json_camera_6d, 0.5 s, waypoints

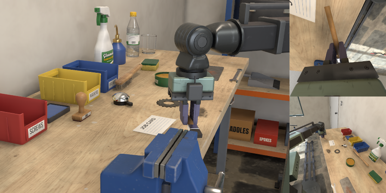R 103 49 872, -2 95 32, 99 -2 11, 12. Camera 393, 2 -95 -31
{"arm": {"position": [0.103, 0.049, 0.872], "rotation": [-0.110, -0.316, 0.942, 0.994, -0.017, 0.110], "gripper": 0.012}}

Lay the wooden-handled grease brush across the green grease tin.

{"arm": {"position": [0.095, -0.011, 1.052], "rotation": [-0.110, -0.312, 0.944, 0.994, -0.017, 0.110], "gripper": 0.000}}
